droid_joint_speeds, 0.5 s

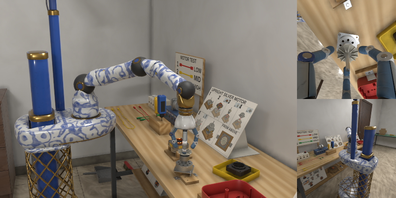R joints 36 67 -53 57 50 76 -22, 385 -520 128, 0 0 -100, 54 -84 0, 66, tips 0 -41 146, 35 20 146, -35 20 146. Torso joints 544. Base. Camera -202 -1609 656, 35 90 -25, 93 -36 0

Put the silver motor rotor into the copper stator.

[0.00, 0.02, 0.02, 0.01, 0.01, -0.04, 0.00, 0.54, 0.000, 0.006, 0.000, -0.004, -0.003, 0.000, 0.005, -0.003, -0.001, 0.000, 0.000, 0.000, 0.000]
